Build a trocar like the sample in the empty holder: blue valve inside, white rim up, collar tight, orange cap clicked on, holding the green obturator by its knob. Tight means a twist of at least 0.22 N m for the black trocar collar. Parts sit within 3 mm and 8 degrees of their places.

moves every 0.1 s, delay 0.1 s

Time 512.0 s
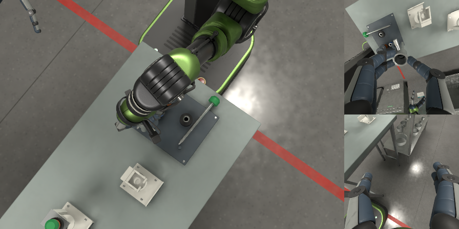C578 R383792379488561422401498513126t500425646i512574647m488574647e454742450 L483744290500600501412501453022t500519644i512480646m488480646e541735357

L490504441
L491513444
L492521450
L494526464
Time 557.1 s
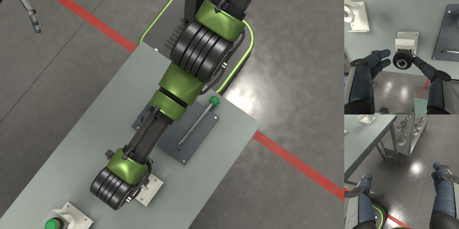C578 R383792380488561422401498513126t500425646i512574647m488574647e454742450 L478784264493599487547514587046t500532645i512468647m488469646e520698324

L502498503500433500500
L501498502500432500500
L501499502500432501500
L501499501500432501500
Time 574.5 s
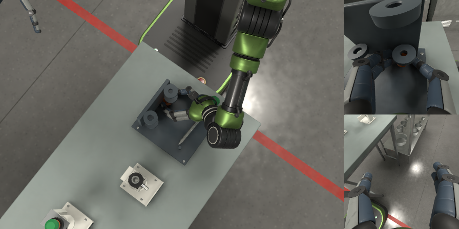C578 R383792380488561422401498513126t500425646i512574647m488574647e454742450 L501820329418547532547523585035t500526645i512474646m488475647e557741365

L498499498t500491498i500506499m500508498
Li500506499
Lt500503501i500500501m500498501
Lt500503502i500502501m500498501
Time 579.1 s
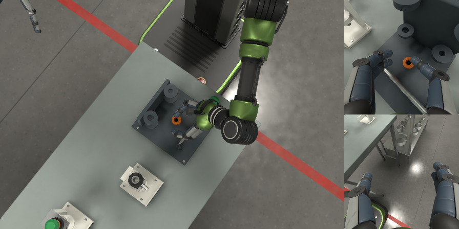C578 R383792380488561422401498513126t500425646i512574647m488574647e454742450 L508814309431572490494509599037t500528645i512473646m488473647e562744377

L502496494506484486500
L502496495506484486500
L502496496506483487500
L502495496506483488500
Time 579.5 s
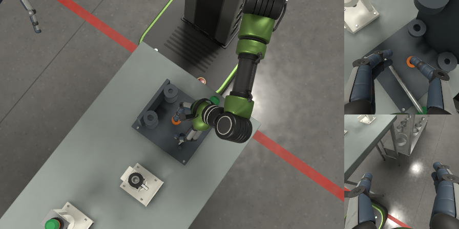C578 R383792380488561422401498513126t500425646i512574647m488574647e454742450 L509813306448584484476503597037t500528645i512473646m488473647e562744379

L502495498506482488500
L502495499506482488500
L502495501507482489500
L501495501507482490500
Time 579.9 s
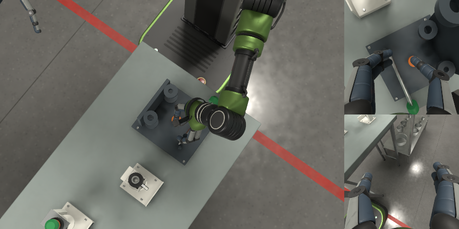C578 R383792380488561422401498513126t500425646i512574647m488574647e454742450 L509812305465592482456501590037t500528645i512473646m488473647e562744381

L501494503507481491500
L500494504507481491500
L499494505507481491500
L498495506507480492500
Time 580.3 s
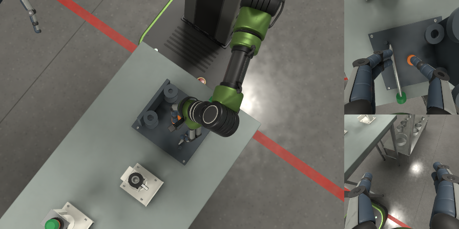C578 R383792380488561422401498513126t500425646i512574647m488574647e454742450 L510810306482597484435500576037t500528645i512473646m488473647e561744382

L498495508507480493500
L497496509507480494500
L496497511507480494500
L495498512508480495500
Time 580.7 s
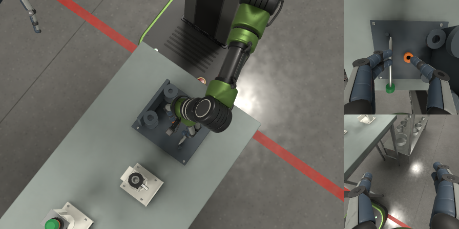C578 R383792380488561422401498513126t500425646i512574647m488574647e454742450 L509809309492599489420500560037t500528645i512473646m488473647e561745383

L494500513508480496500
L494503512507481496500
L495509510506486497500
L497513507504491499500
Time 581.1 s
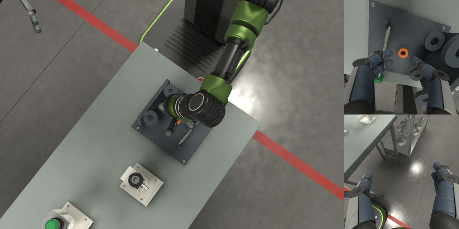C578 R383792380488561422401498513126t500425646i512574647m488574647e454742450 L507809313500600498408500539037t500528645i512473646m488473647e561745385

L499511504
hold
hold
hold
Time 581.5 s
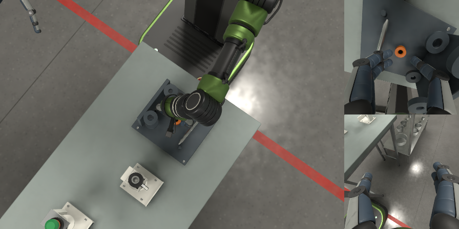C578 R383792380488561422401498513126t500425646i512574647m488574647e454742450 L506813314500600500406500534037t500528645i512473646m488473647e561745385

L501507499
L501515499t500501500
L501521499t500496499i500504499m500504499
L501520500t500498500i500503500m500503500
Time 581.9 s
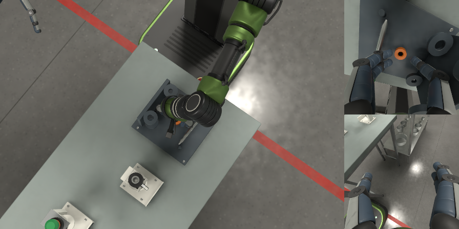C578 R383792380488561422401498513126t500425646i512574647m488574647e454742450 L506817314500600500406500534037t500527645i512473646m488474646e561745384

L501514500t500490500i500511500m500510500
L501507501t500493499i500505499m500506499
Lt500499500i500501500m500502500
L501501501t500499500i500502500m500502500
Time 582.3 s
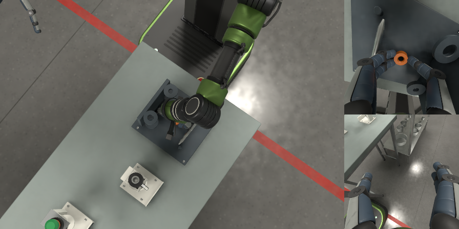C578 R383792380488561422401498513126t500425646i512574647m488574647e454742450 L506821314500600500406500534024t500521645i512479646m488480646e560744383

Lt500487496i500511497m500511497
Lt500476490i500519493m500519493
Lt500473487i500521491m500521491
L501497500m500521491
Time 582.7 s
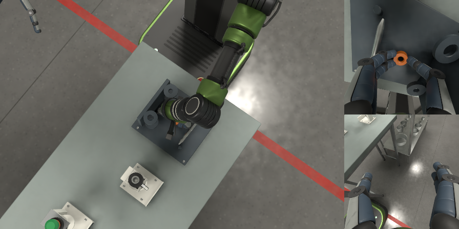C578 R383792380488561422401498513126t500425646i512574647m488574647e454742450 L506821314500600500406500534019t500518644i512481646m488482646e560744383

L501487500i500522491m500522491
L501475501
L501461500
L500451499
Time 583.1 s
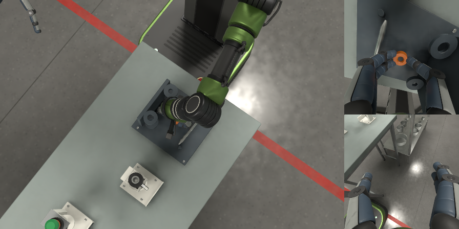C578 R383792379488561422401498513126t500425646i512574647m488574647e454742450 L506814314500600500406500534019t500518643i512481646m488482646e561745384

L496444493
L492442485
L486445474
L481450466
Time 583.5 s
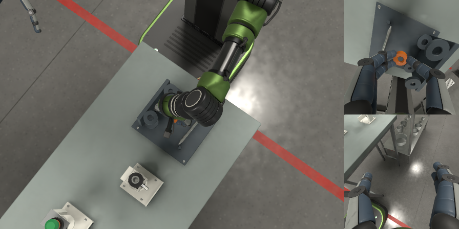C578 R383792380488561422401498513126t500425646i512574647m488574647e454742450 L503794309500600500406500534019t500518643i512481646m488482646e559744380

L477456459
L475461456
L473466453
L472469451
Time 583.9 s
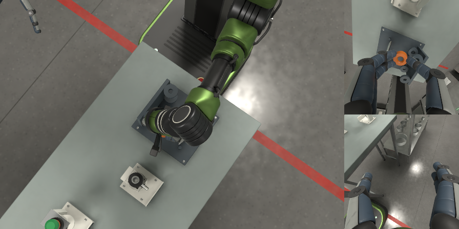C578 R383792379488561422401498513126t500425646i512574647m488574647e454742450 L495780294500600500406500534019t500518643i512481646m488482646e550739363

L471472450
L471476449
L471483448
L472491450
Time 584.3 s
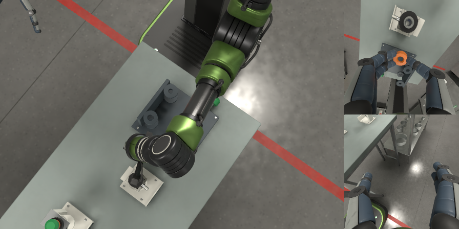C578 R383792380488561422401498513126t500425646i512574647m488574647e454742450 L484772275500600501406500534019t500518643i512481646m488482646e540728345

L479503462
L487513476
L495514490
hold
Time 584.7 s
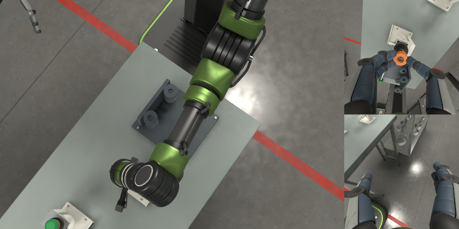C578 R383792379488561422401498513126t500425646i512574647m488574647e454742450 L478775264500600501406500534019t500518643i512481646m488482646e535719335

hold
hold
Lt500476489
L500500500499499499500
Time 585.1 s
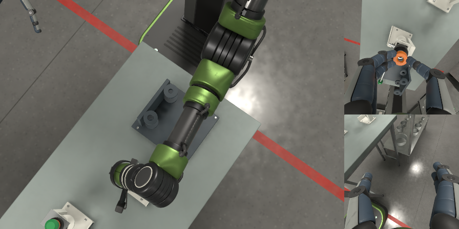C578 R383792380488561422401498513126t500425646i512574647m488574647e454742450 L478775264500600500406500534019t500518643i512481646m488482646e535719335

L500501501499500497500
L499503501498500495500
L499507501498500495500
L500511502
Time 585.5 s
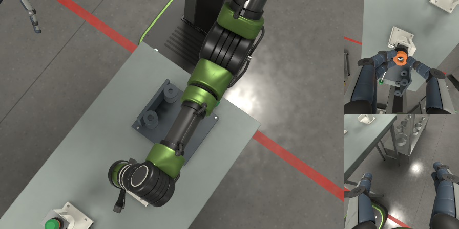C578 R383792380488561422401498513126t500425646i512574647m488574647e454742450 L478777264505600498406505534019t500518643i512482646m488482646e534719335

L501512502
L501513501
L502514501
L502516502
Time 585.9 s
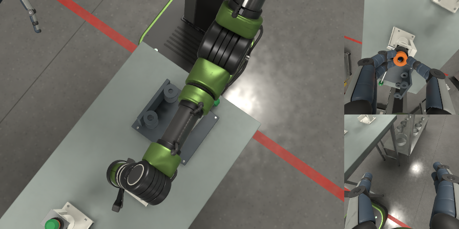C578 R383791380488561422401498513126t500425646i512574647m488574647e454742450 L478779264506600498406506534019t500518644i512482645m488482645e533718335

L502515502
hold
L502509502
L502504502
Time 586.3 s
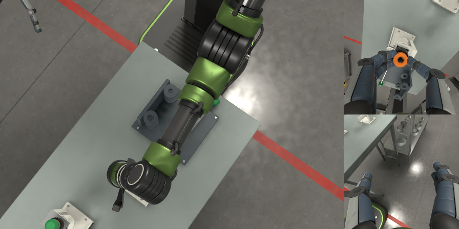C578 R383792380488561422401498513126t500425646i512574647m488574647e454742450 L477780264506600497406506534019t500518643i512482645m488481645e533718334

L502500502
L502497502
L502497502
hold
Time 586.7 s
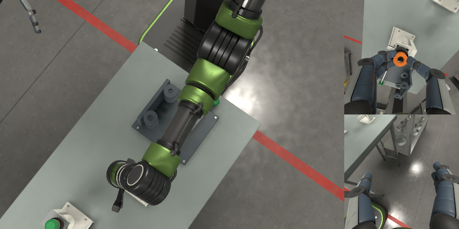C578 R383792379488561422401498513126t500425646i512574647m488574647e454742450 L477779264506600498406506534019t500518643i512482646m488481646e533719335

hold
hold
hold
L501492500
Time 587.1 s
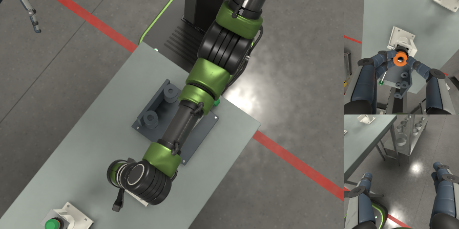C578 R383792380488561422401498513126t500425646i512574647m488574647e454742451 L478779264506600498406506534019t500518643i512482646m488481646e533719335

L501486500
L501487501
hold
hold
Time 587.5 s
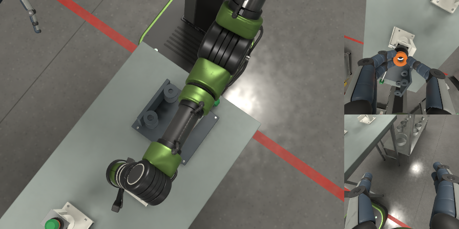C578 R383792380488561422401498513126t500425646i512574647m488574647e454742450 L478775264506600498406506534019t500518643i512482646m488481646e534719335

hold
L501499500
hold
L501503500
L501508500499500499500
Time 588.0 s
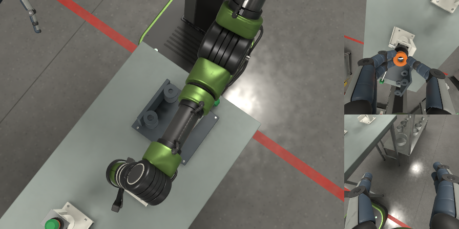C578 R383792380488561422401498513126t500425646i512574647m488574647e454742450 L478776264506600498406506534019t500518643i512482646m488481646e533719335

L501511500
L501512501
L501512501
L501512501
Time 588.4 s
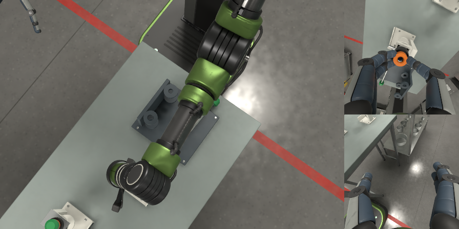C578 R383792380488561422401498513126t500425646i512574647m488574647e454742450 L478779264506600497406507534019t500518643i512482646m488481646e533719335

L501513501
L502516501
L502516501
L502514501
